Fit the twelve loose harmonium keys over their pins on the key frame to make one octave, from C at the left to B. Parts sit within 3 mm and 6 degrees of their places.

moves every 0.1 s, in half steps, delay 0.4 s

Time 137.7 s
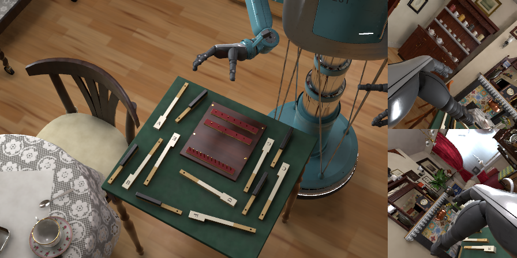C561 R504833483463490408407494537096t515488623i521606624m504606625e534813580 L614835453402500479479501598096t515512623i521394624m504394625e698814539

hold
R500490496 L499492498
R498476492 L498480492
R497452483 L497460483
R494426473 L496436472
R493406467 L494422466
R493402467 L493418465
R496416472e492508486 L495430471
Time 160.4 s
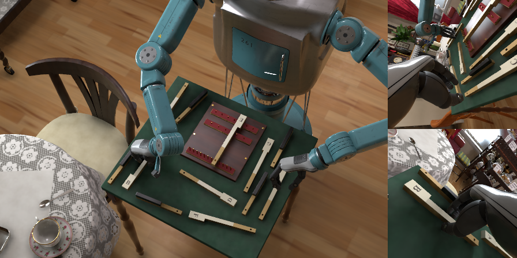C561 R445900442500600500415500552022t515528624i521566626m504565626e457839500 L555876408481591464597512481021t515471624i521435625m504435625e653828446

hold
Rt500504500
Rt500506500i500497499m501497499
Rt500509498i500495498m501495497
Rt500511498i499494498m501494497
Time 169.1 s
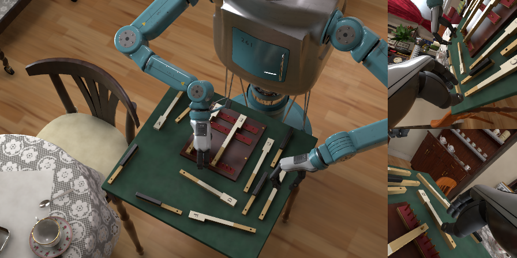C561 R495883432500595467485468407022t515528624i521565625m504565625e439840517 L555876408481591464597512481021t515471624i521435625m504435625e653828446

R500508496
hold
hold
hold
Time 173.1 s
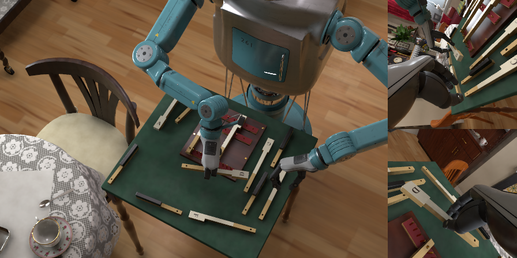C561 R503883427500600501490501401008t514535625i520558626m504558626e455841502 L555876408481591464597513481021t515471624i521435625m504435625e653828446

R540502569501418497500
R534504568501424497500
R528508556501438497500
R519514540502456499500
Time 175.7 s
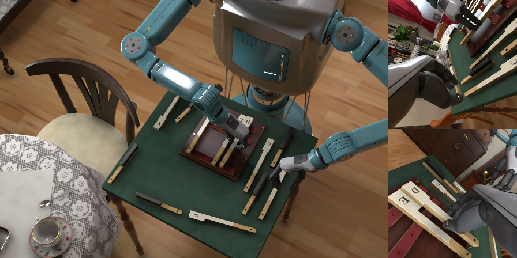C561 R520891454496600496587501450008t514535625i520558626m504558626e445841511 L555876408481591464597512481021t515471624i521435625m504435625e653828446

Rt502486499i500507500m500507500
Rt503484499i499509500m500508500
Rt501491499i500504500m500502500
Rt500495501i500498500m500498500
Rt498500502i501495500m500496500
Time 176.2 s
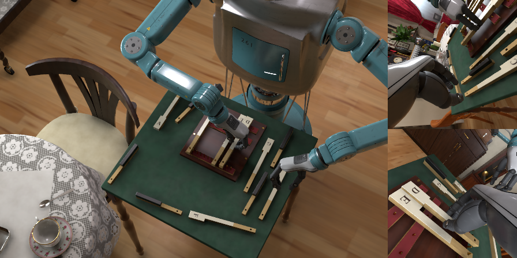C561 R520892454496600495587501450010t514534625i520558626m504559626e444841512 L555876408481591464597512481021t515471624i521435625m504435625e653828446

Rt497500502m500497500
R500504500t495500501i500498500
Rt494500500
hold
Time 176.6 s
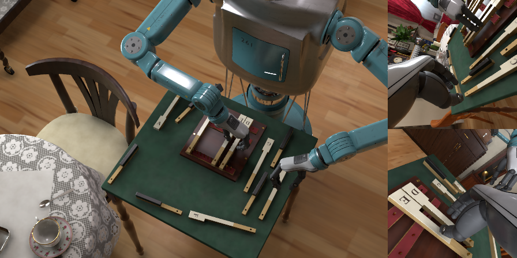C561 R520891454496600495587501450027t516522624i520565626m504564626e444841511 L555876408481591464597513481021t515471624i521435625m504435625e653828446

hold
R499494498t503506499i501505499m500504499 L496508505498508497500
R500480500500500500500t504507499 L491520512497516495500
R492462502t504505499i501504500 L485542522497528490500
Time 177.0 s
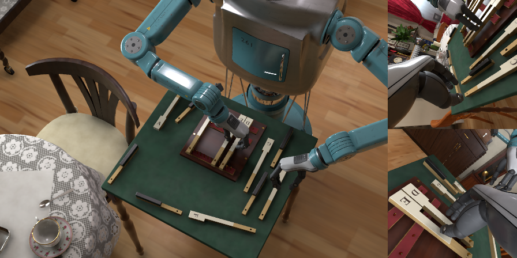C561 R520891454496600496587501450023t513523625i520561626m504561626e445841511 L555876408481591464597513481021t515471624i521435625m504435625e653828446

R478456506497502502500t501501500 L482558529495538487500
R449464511493508504500 L483554526496534489500
R420476521491510505500 L489538518496524493500
R396482528487512505500 L494520510
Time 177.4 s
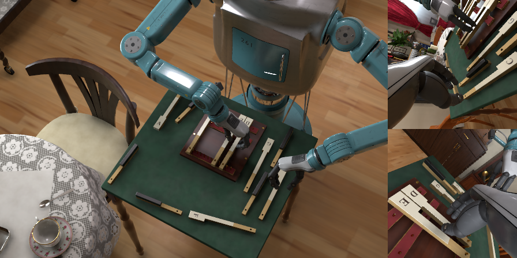C561 R520889454496600496587502450021t515528624i521565625m504564625e444840511 L554879410481591464596510473021t515471624i521435625m504435625e652829445

R384484530485514506500 L498506504499504498500
R379486530485516506500
R379486530485516506500e453470610
R377488531485516506500 L500500500
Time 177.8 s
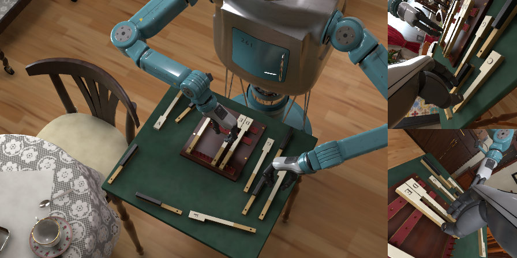C561 R507881457493599491584501445022t515528624i521566626m504565625e437836518 L551889415479591465588502453021t515471624i521435625m504435625e647835443

R377488531485514506500
R377488531484514505500
R379488530484514505500
R384488530486514504500
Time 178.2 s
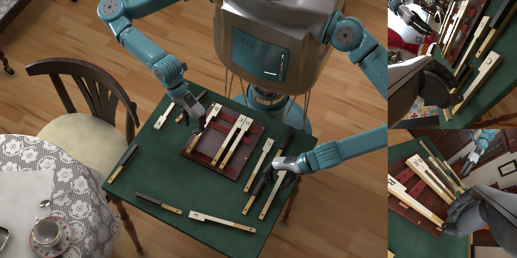C561 R482878463487597480577498436022t515528625i521566626m504565625e425831540 L551889415479591465588502452021t515471624i521435625m504435625e646835443

R396490528486514504500
R421492520490510503500
R451496512494506501500
R477498504
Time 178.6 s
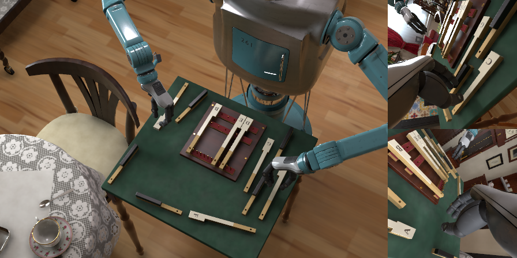C561 R456876470481594471570492429022t515528625i521566626m504565625e422825564 L551889415479591465588502452021t515471624i521435625m504435625e646835443

hold
hold
hold
L496512493517500490500
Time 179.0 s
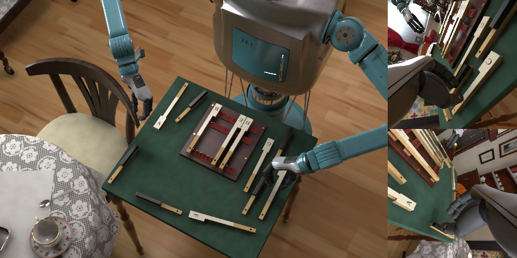C561 R442874474478591466566488426022t515528625i521565626m504565625e423821576 L551889415479591465588502452021t515471624i521435625m504435625e646835443

L492524486535498480500
L486538480547498473500
L487546482549500472500
L491540489535500480500
L498526497
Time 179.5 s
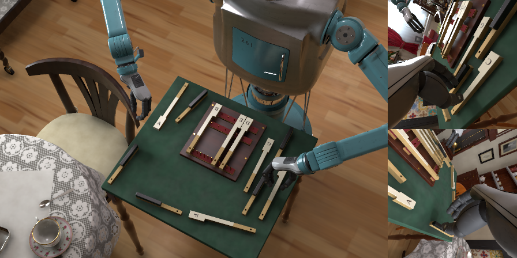C561 R441874474478591466566488426022t515528625i521565626m504565625e423821576 L551890415482593469588501452021t515471624i521435625m504435625e645836442

L500512500
hold
L500502500500500500500
hold
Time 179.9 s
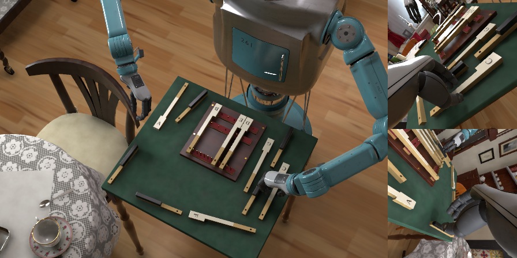C561 R441874474478591466566489426022t515528625i521565626m504565625e423821576 L549899412499600499588500453021t515471624i521435625m504435625e629843435

hold
hold
hold
L501500497
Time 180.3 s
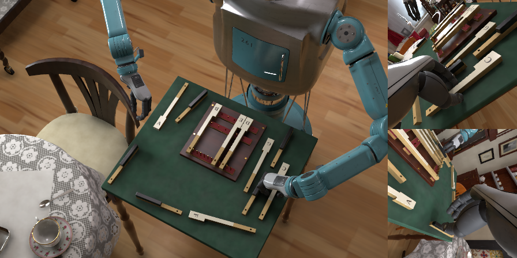C561 R441874474478591466566488426022t515528625i521565626m504565625e423821576 L549900412500600500588500453021t515471624i521435625m504435625e628843435

hold
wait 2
Lt500492500i500508500m500507500
hold
hold
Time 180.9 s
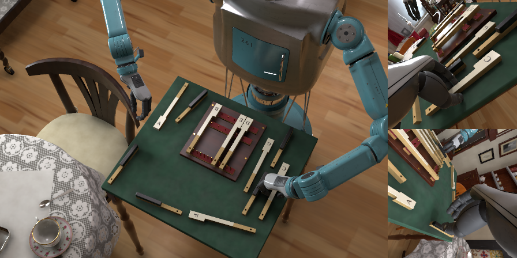C561 R441874474478591466566488426022t515528625i521565626m504565625e423821576 L549900412500600500588500453021t515471624i521435625m504435625e628843435

Lt500496500i500504500
Lt499494499i500505499m500502499
L500500500t499491499i500507499m500503499
Lt499489498i499508498m500504499
Lt500487497i499509498m500504499
Lt500486495i499510496m500505498
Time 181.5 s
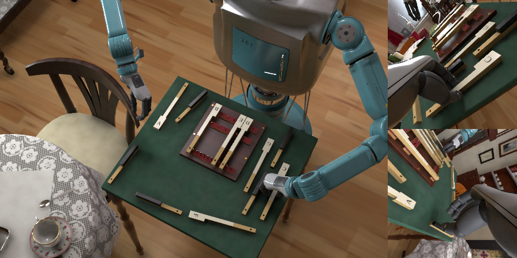C561 R441874474478591466566488426022t515528625i521565626m504565625e423821576 L549900412500600500588500453010t515466625i521441626m504441626e628843435

Li499509497
hold
hold
L500482500
L500458500
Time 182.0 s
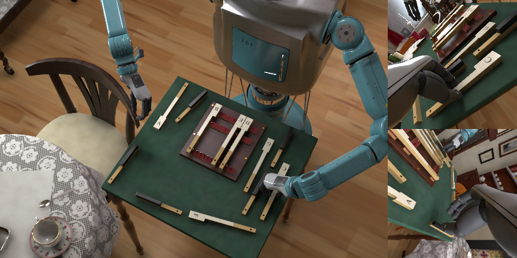C561 R441874474478591466566488426022t515528625i521565626m504565625e423821576 L549900412500600500588500453008t515465626i521442626m504441626e628843435

L498430501
L495418507e507464489
L488436523
L474466543502502499500
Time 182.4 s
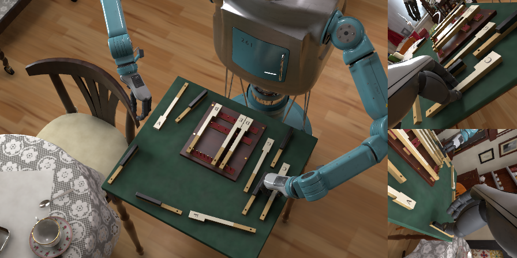C561 R441874474478591466566488426022t515528625i521565626m504565625e423821576 L549899412500600500588500453008t514465625i520442626m504442626e629843435

L458488563
L446496579502502499500
L444500590503504501500
L445500592
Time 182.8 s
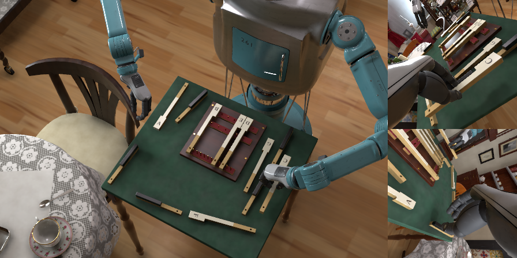C561 R441874474478591466566488426022t515528625i521565626m504565625e423821576 L548885414500600500588500453008t514465625i520442626m504442626e630837433

L445502589
L447504584500502500500
L457508566
L471512546503502501500
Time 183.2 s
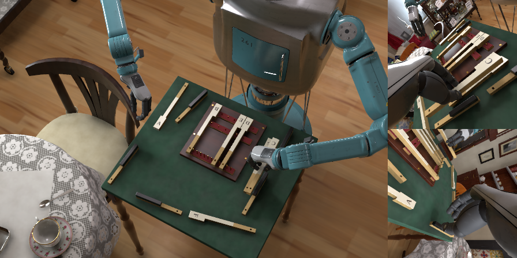C561 R441874474478591466566489426022t515528625i521565626m504565625e423821576 L540883427501600500588499452008t514465625i520442626m504442626e626839432

L486512524
L495510507
L498506501500500500500
hold
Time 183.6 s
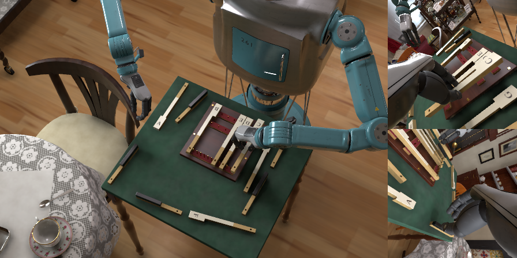C561 R441874474478591466566489426022t515528625i521565626m504565625e423821576 L528884447501600501587500451008t514465625i520442626m504442626e618843432

hold
hold
hold
L502502499502498503500
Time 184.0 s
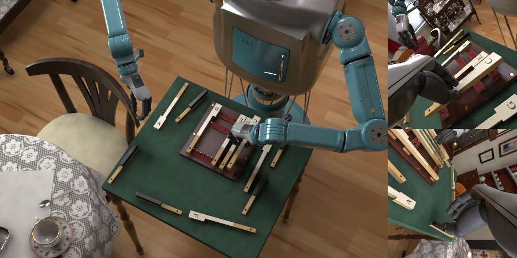C561 R441874474478591466566488426022t515528625i521565626m504565625e423821576 L526886450501600502587500450008t514465625i520442626m504442626e616845432

L502504499503498505500
L502508499503498505500e513498502
L500508500500498504500
L500508500
L500508500
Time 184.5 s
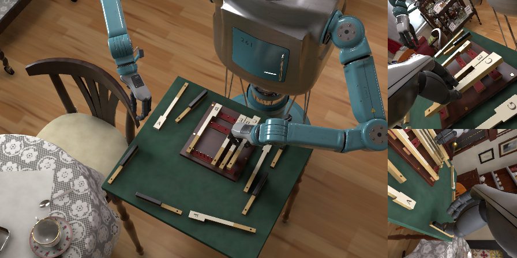C561 R441874474478591466566488426022t515528625i521565626m504565625e423821576 L526886450499600503587502451008t514465625i520442626m504442626e616845432

L500508500
L500510500498500501500
L501510502
L501510502498500501500
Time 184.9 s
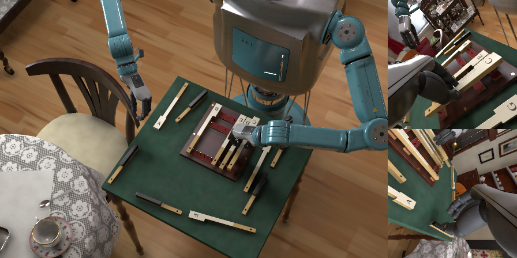C561 R441874474478591466566488426022t515528625i521565626m504565625e423821576 L526888450497600503587504452008t514465625i520442626m504442626e618845433

L500508500
L500508500498500501500
L500510500
L500508500
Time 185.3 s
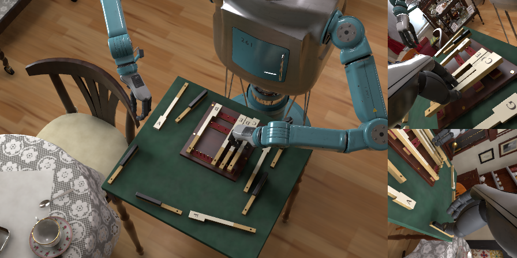C561 R441874474478591466566488426022t515528625i521565626m504565625e423821576 L526890450496600502587504452008t514465625i520442626m504442626e619846433

L500504500
hold
hold
Lt501508500i500498500m500497500
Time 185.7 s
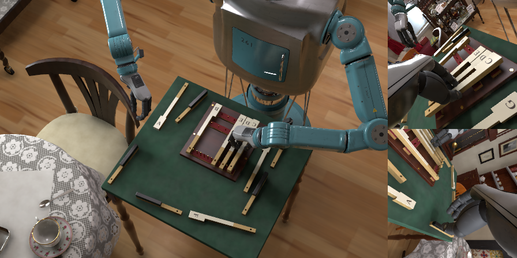C561 R441874474478591466566488426022t515528625i521565626m504565625e423821576 L526892450496600501587504452008t514465625i520442626m504442626e619847434

Lt502514499i500497500m500494500
Lt503514498i500496500m500492500
Lt501510499i500498500m500497500
Lt499498500m500501500
Lt498493501i500501500m500504501
Lt499492501
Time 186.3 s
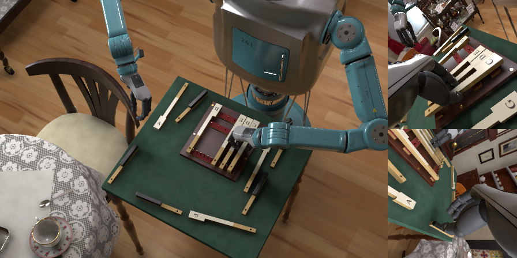C561 R441874474478591466566488426022t515528625i521565626m504565625e423821576 L526892450496600501587504452016t515471625i520441626m504439625e619847434

Lt500494501i500500499m500501500
Lt500496500
Li501498499
hold
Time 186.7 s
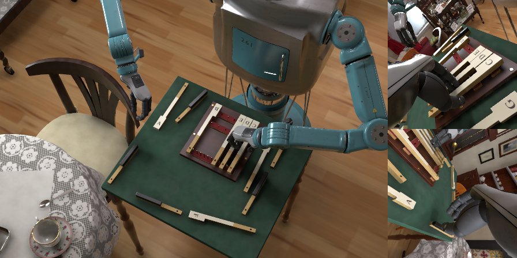C561 R441874474478591466566488426022t515528625i521565626m504565625e423821576 L526892450496600501587504452023t515476624i520439626m504437626e619847434

Lm500499500
hold
L500494500t500503500i500497501m500496500
L500484500
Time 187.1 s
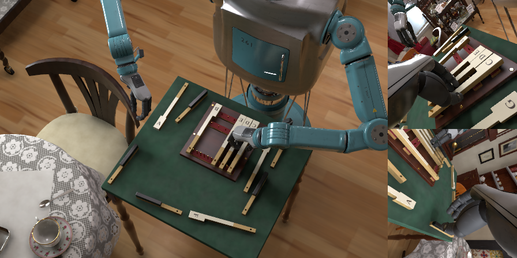C561 R441874474478591466566488426022t515528625i521565626m504565625e423821576 L526892450496600501587504452016t515470625i521439625m504439626e619847434

L498472497498496501500i500497500
L496458489499490503500
L488458472496476505500
L480474449494458506500
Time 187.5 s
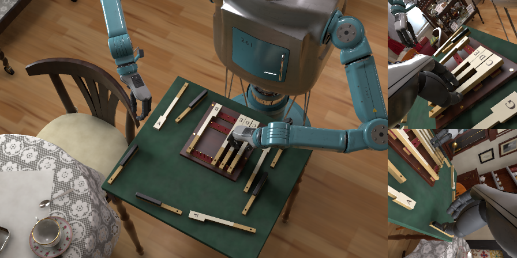C561 R441874474478591466566488426022t515528625i521565626m504565625e423821576 L526891450496600501587504451019t515470625i521436626m504436626e619847434

L472488428493440511500
L471496413491428517500
L474500407492422518500
L476500403491420521500
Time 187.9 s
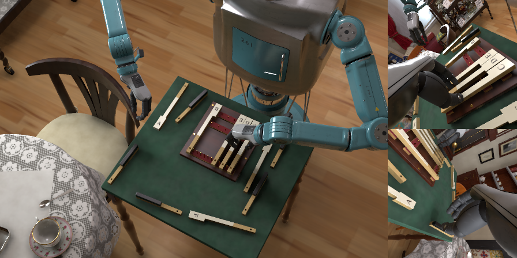C561 R441874474478591466566488426022t515528625i521565626m504565625e423821576 L524884446494600498593505463022t515472625i521434625m504435626e620844433

L479502404493420525500
L485502405494420526500
L488502408498422529500
L492506410499422531500
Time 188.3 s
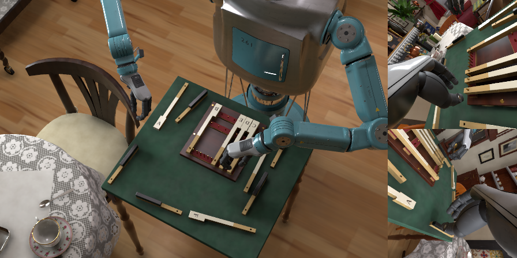C561 R441874474478591466566488426022t515528625i521565626m504565625e423821576 L518883428486598488598515513023t515472625i521434625m504434626e620847434

L495514415499424531500
L498526425500430532500e449552539
L500530440500444528500
L502528460499460519500
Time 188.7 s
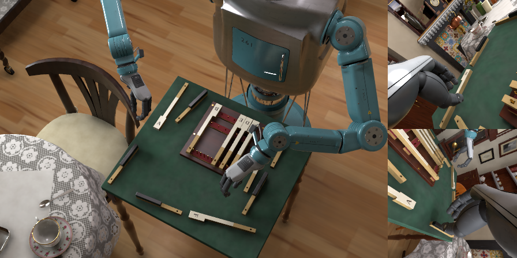C561 R441874474478591466566489426022t515528625i521565626m504565625e423821576 L514883407477595477572532562023t515472625i521434625m504434626e616857439

L501518478500478512500
L500510493500490504500
hold
hold
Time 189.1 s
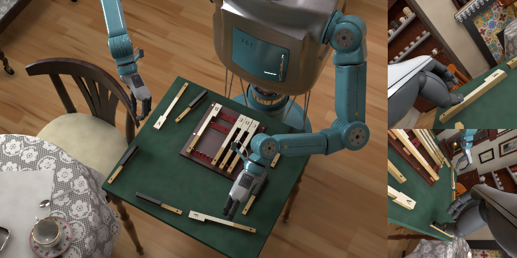C561 R441874474478591466566489426022t515528625i521565626m504565625e423821576 L514887393471590466530542586023t515472625i521434625m504434626e606868447

L495510491517500486500
L488524484536500470500
L484536479549500460500
L485546481550502459500
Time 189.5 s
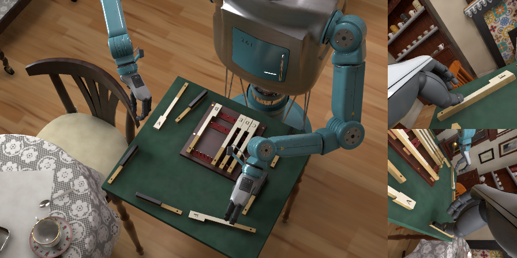C561 R441874474478591466566488426022t515528625i521565626m504565625e423821576 L514889391471589464522543588023t515472625i521434625m504434626e603870449

L489538488535502473500
L495526496514502488500
L500512500502500496500
hold
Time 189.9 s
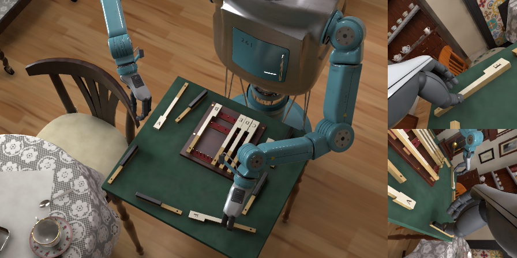C561 R441874474478591466566489426022t515528625i521565626m504565625e423821576 L512895388491599489528513595023t515472625i521434625m504434626e594865444

L500500500
hold
hold
Lt500491500i500509500m500509500
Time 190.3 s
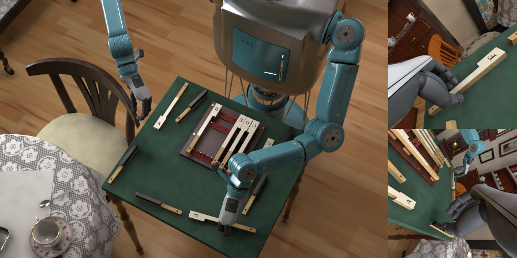C561 R441874474478591466566489426022t515528625i521565626m504565625e423821576 L511900388501600500530500595023t515472625i521434625m504434626e585860442

hold
hold
Lm500503499
Lt500494499i499503500m501504498
Lt500492498i499505499m501505497
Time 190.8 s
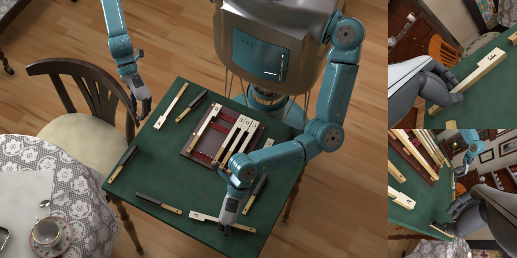C561 R441874474478591466566488426022t515528625i521565626m504565625e423821576 L511900388500600500530500595015t515468625i522438626m504439626e585860442

Lt501490496i499506498m501506496
Lt501488495i499507497
Lt501486494m500506496
Lt501484494i500507497m500506497
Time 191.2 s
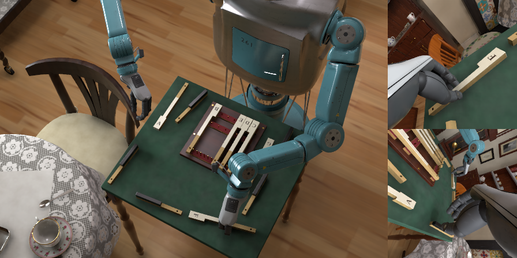C561 R441874474478591466566488426022t515528625i521565626m504565625e423821576 L511900388500600500530500595009t515466625i521442626m504442626e585860442

hold
hold
L500480500
L499458503500502500500
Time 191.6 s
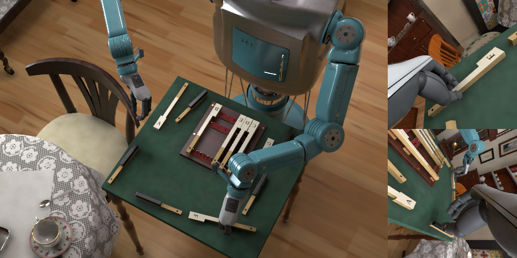C561 R441874474478591466566488426022t515528625i521565626m504565625e423821576 L511900388500600500530500595007t515465624i520443625m505443624e585860442

L496432509500508500500e507476480
L494420522500520500500
L490436550502542499500
L484466576504564500500
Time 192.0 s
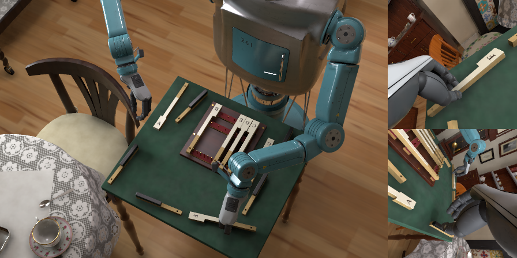C561 R441874474478591466566488426022t515528625i521565626m504565625e423821576 L511897388500600499530500595007t515465624i521442625m504443624e585860442

L481490599503582501500
L482498612503590501500
L485500622503594501500
L490500626504594500500
